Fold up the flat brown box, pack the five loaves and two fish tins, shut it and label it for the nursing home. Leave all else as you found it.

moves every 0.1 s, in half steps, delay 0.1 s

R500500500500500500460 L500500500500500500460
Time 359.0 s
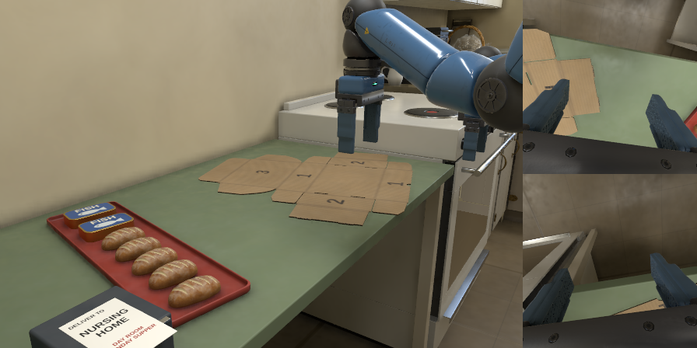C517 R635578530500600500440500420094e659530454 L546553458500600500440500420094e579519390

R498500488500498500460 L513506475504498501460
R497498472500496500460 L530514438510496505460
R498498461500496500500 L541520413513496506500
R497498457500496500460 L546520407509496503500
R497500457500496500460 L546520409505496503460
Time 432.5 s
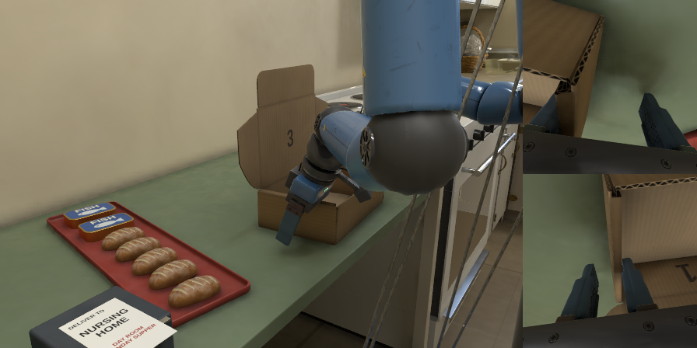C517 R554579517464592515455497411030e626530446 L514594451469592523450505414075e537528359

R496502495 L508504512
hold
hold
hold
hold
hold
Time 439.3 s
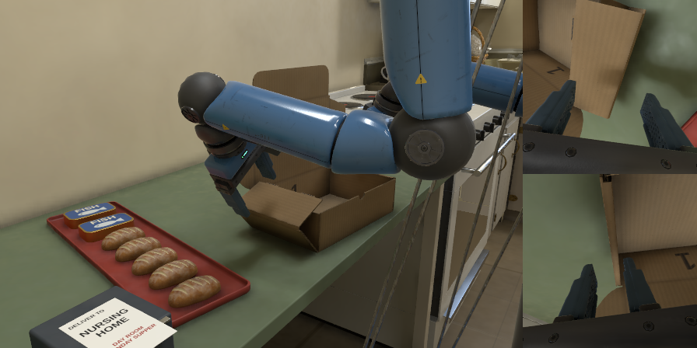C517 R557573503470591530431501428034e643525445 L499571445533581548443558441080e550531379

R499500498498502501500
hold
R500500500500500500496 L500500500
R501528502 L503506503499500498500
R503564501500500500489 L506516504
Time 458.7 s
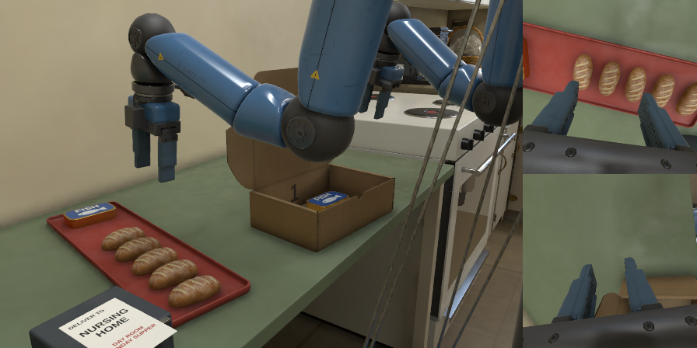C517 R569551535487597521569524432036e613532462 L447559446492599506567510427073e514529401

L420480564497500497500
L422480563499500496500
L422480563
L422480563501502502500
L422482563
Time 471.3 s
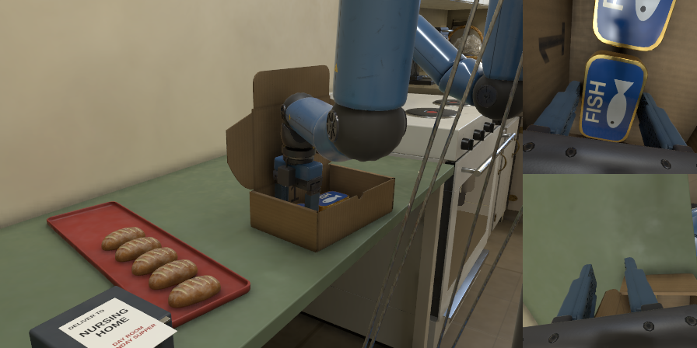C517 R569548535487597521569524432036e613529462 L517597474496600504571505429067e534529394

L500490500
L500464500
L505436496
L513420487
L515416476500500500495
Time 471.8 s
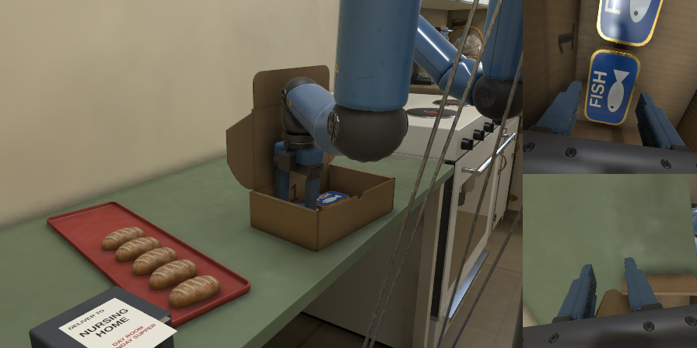C517 R569548535487597521569524432036e613529462 L518584473496600504571506429067e535529392

L505428463497502499500
L486446450
L462472435
L444492426497502499495
L437500422
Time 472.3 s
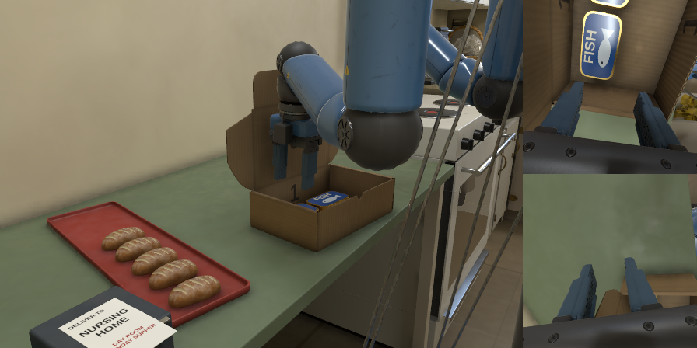C517 R569548535487597521569524432036e613529462 L512572458497600503570504428057e537529382

L434502420498502501497
L433506423498502501500
L430510428497502499500
L427516431497502499500
R500500500 L424520434498502501500
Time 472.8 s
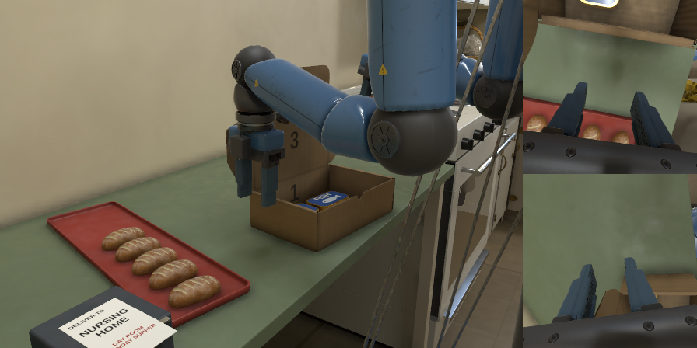C517 R569548535487597521569524432036e613529462 L493574438499600502568502427054e544529377

L421524437498504501500
L421524437
L421524437496502501500
L419524440496502501500
L419524440498502501500
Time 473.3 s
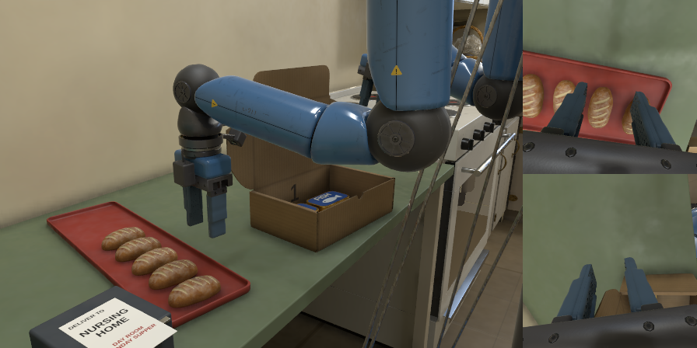C517 R569548535487597521569524432036e613529462 L474580423500600501567501425054e544529382

L430522445498502501500
L460512469
L489504491498500501500
L499500498
hold
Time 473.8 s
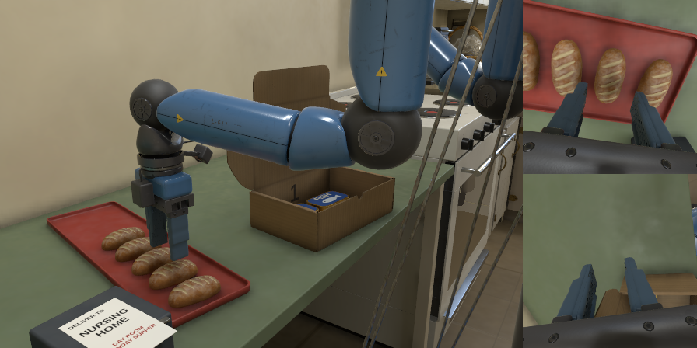C517 R569548535487597521569524432036e613529462 L462583413500600500566500425054e537529386

L501508502
L506536504500502500500
L508556506
L505554503500502500500
L502540499
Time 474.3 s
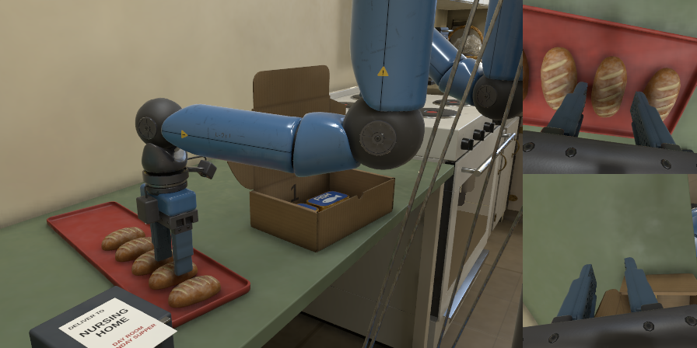C517 R569548535487597521569524432036e613529462 L463593414500600500565500424054e538529386

L500520500
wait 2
L500498500500500500497
hold
L500500500
hold
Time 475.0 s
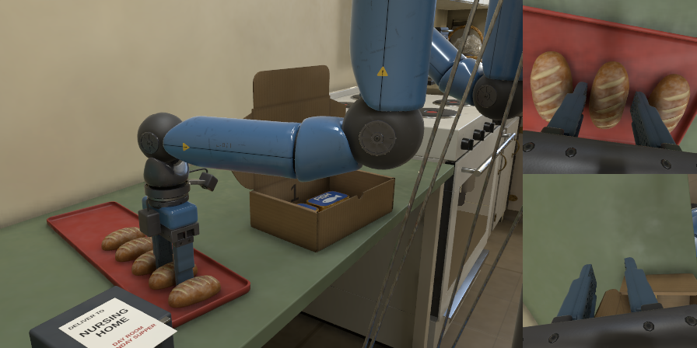C517 R569548535487597521569524432036e613529462 L463596414500600500565500424051e538529386

L500500500500500500497
hold
L500500500500500500497
hold
L500498500500500500497
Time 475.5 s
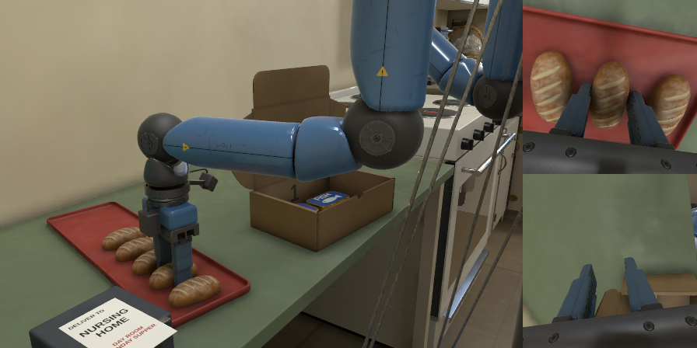C517 R569548535487597521569524432036e613529462 L463596415500600500565500424045e537529386

hold
L502500499500500500497
hold
L500500500500500500497
hold
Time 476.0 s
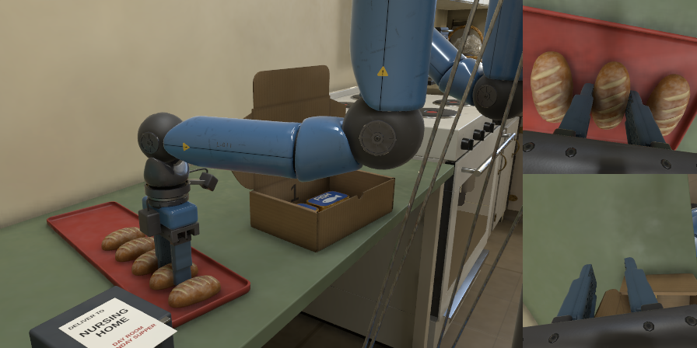C517 R569548535487597521569524432036e613529462 L463596415500600500565500424039e538529386

hold
hold
L503464501
L508432506
L530434522
L553452540500498500500
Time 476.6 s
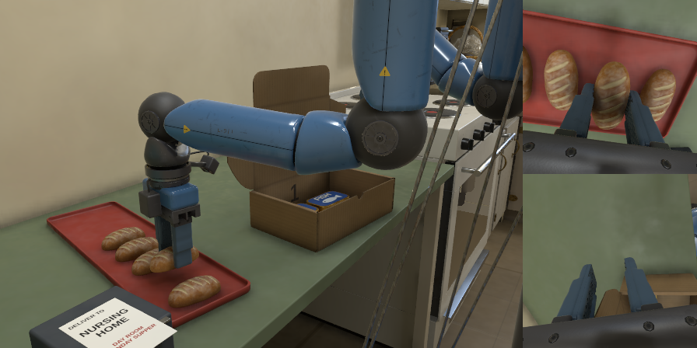C517 R569548535487597521569524432036e613529462 L465586416500600500565500424039e538529386

L569464551
L578470559
L581472562502498499500
L579474561502496499500
L579476561
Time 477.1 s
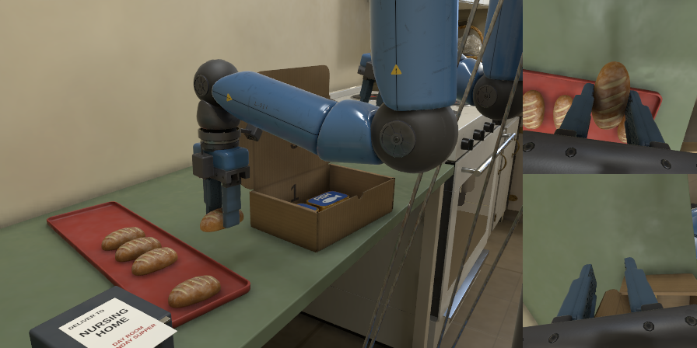C517 R569548535487597521569524432036e613529462 L485577431499600500566501425039e545529379

L581476562499498498500
L582482564
L582488564501498497500
L582494564
L582498566502496499500
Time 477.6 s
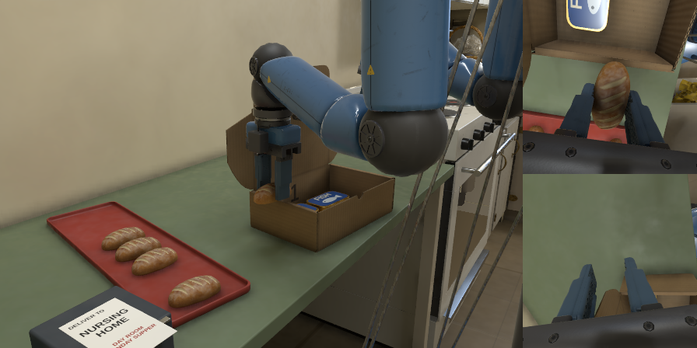C517 R569548535487597521569524432036e613529462 L509572450499600500568500426039e540529378

L582500566
L580500566
L582500566501498497500
L583500568
L583500568499498498500
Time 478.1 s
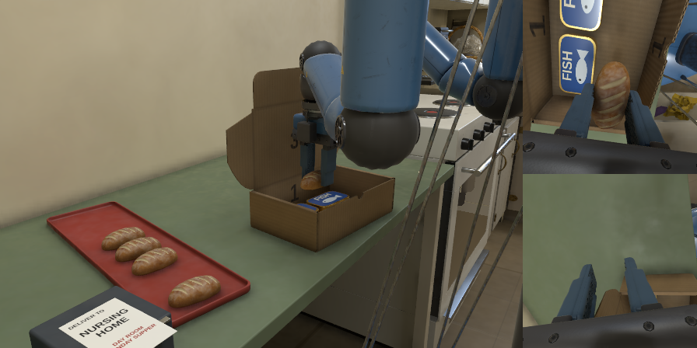C517 R569548535487597521569524432036e613529462 L530572466499600500569500428039e536529386

L582502564500496500500
L571512557
L558526548
L535550529501500497500
L514570512
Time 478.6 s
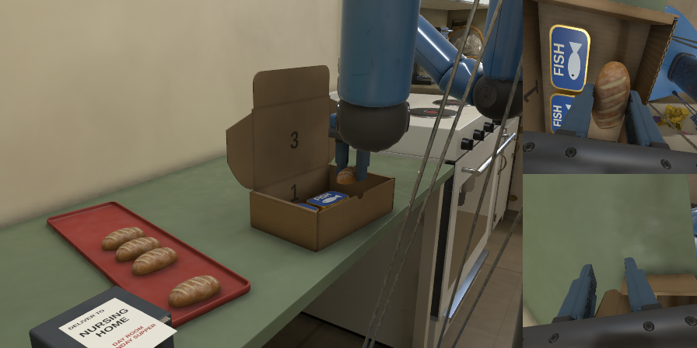C517 R569548535487597521569524432036e613529462 L548576481499600500570500429039e538528402

L503572503
L500566500
L500556500
L500542500
L500522500
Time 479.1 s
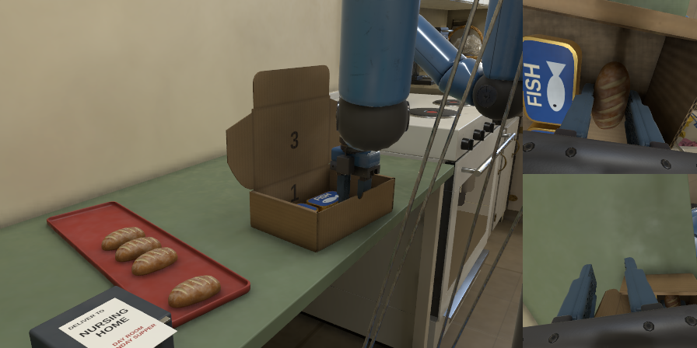C517 R569548535487597521569524432036e613529462 L549595481500600500570500429039e538528403

hold
hold
L500502500500500500510
hold
hold
hold
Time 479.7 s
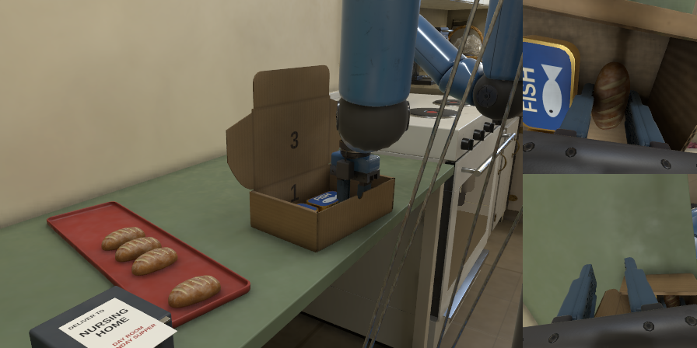C517 R569548535487597521569524432036e613529462 L549596481500600500570500429039e538528403

hold
hold
L500480500
L500450500
L499426498
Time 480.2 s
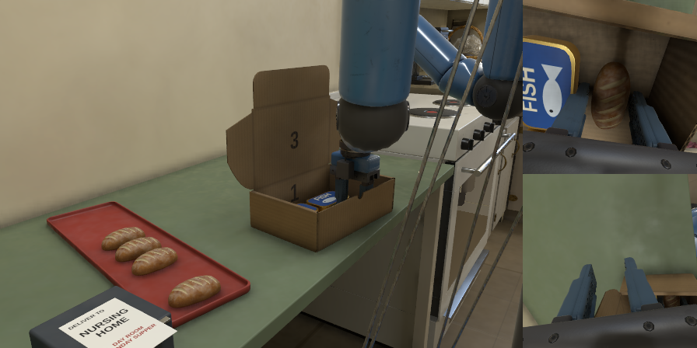C517 R569548535487597521569524432036e613529462 L549593482500600500570500429049e538528403

L499410498
L486414490500500500504
L466436473
L445464455
L426486440
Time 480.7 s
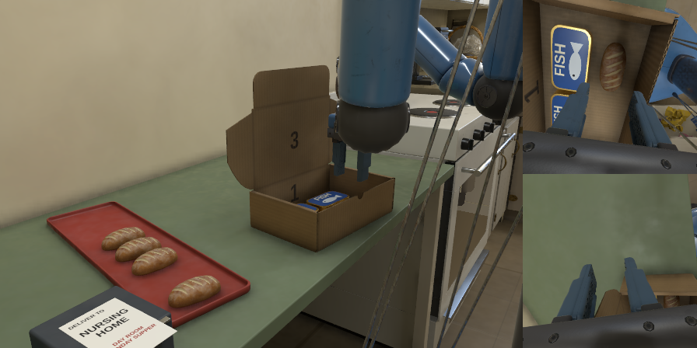C517 R569548535487597521569524432036e613529462 L546574479500600501570501429049e537529400

L417498432
L415502433
L415502433498502501500
L417500432
L417500432
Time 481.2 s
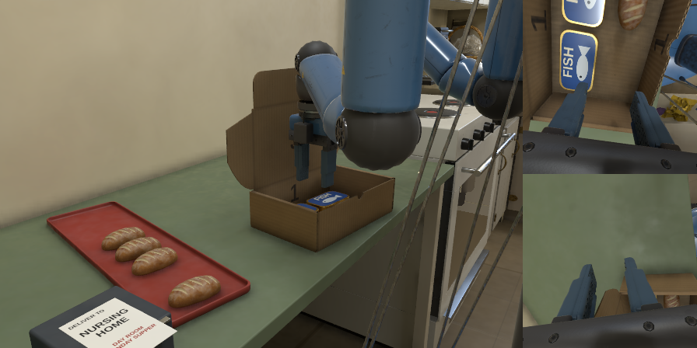C517 R569548535487597521569524432036e613529462 L521572459501600500570500429053e537529381

L415502433
L414502436
L411502439
L408502444499502503500
L407504448
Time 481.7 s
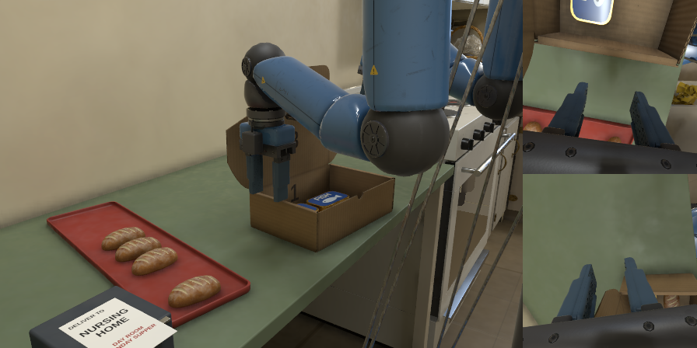C517 R569548535487597521569524432036e613529462 L497572441501600500570500428053e543529378

L404508451
L402512456
L402518463
L402528471501502502500
L400536478
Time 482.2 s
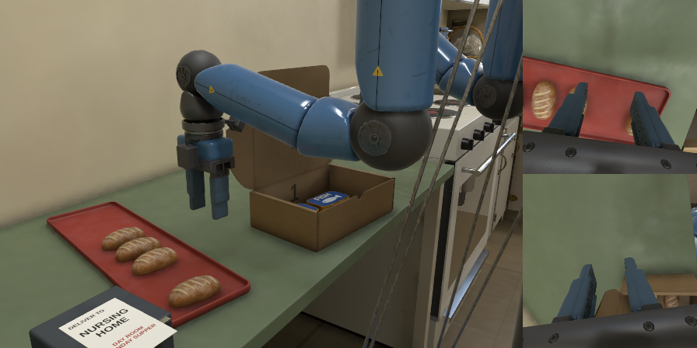C517 R569548535487597521569524432036e613529462 L471576429500600500569500428053e536529387

L401542482
L424534487
L465516495
L492502501
hold
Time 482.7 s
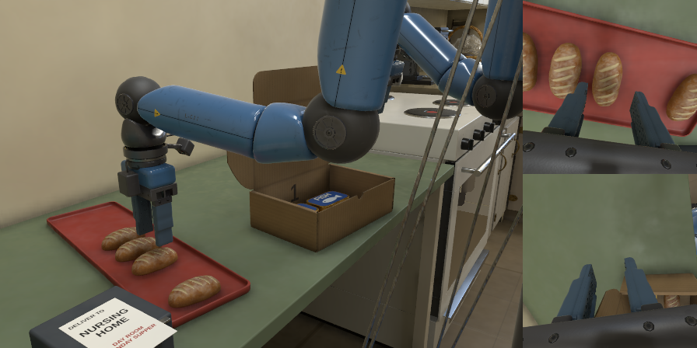C517 R568548535487597521569524432036e613529462 L453583426500600500569500427053e526529391

hold
hold
hold
L499502503
hold
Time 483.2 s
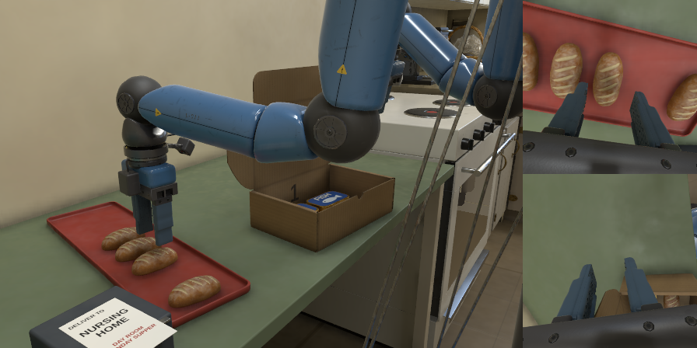C517 R569548535487597521569524432036e613529462 L453583426500600500569501427053e526529392

hold
hold
L500528500500498500500
L498556501500496500500
L498558501
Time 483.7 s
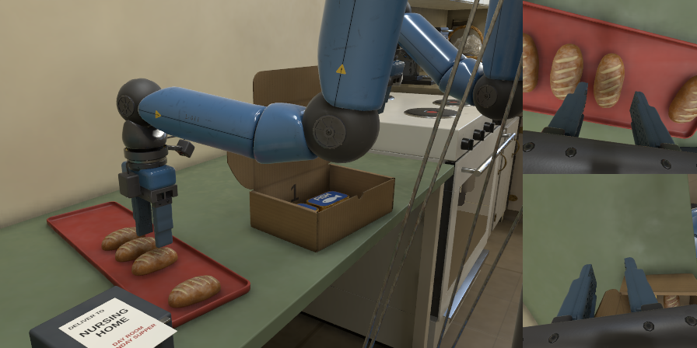C517 R569548535487597521569524432036e613529462 L453586426500600500569501428053e525529392

L500544500
L502524499
hold
hold
L500498500500500500497
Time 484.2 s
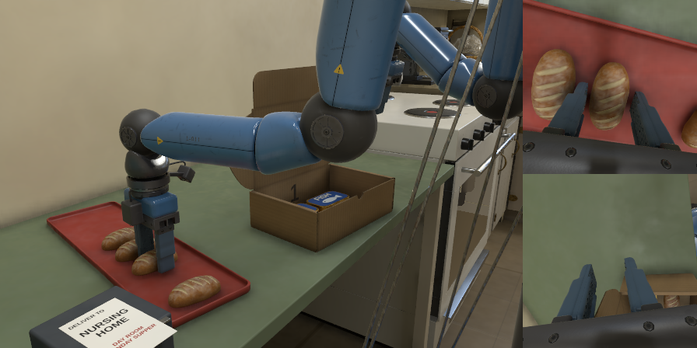C517 R569548535487597521569524432036e613529462 L453596426500600500570500429053e525529392

hold
hold
hold
L500500500500500500497
hold
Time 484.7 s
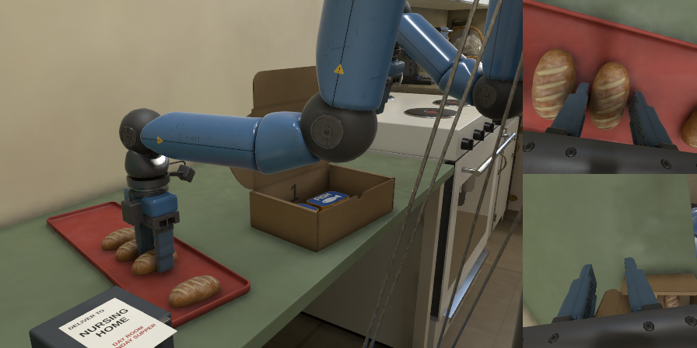C517 R569548535487597521569524432036e613529462 L453596426500600500570500429047e525529392

L500500500500500500497
hold
L500498500500500500497
hold
L500500500500500500497
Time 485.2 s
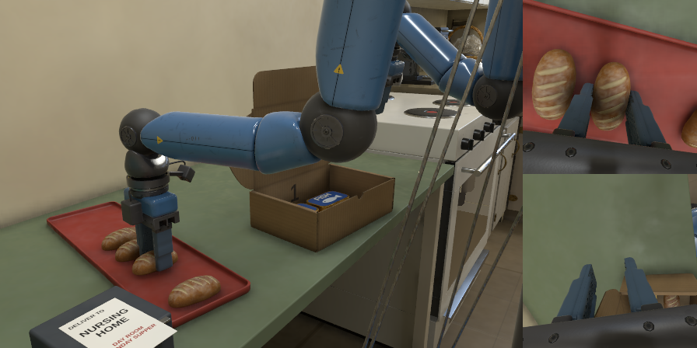C517 R569548535487597521569524432036e613529462 L453596426500600500570500429041e525529392

hold
hold
hold
L504464499500500500497
L511428501
L533426506
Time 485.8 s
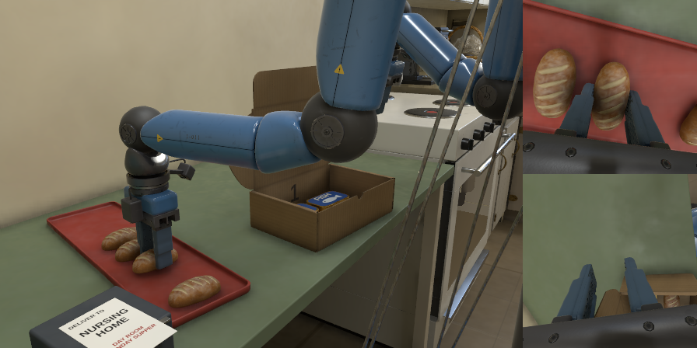C517 R569548535487597521569524432036e613530462 L453593426500600500570500429039e525529392

L560438510
L582448513
L590456519
L593468527
L595478532499498498500
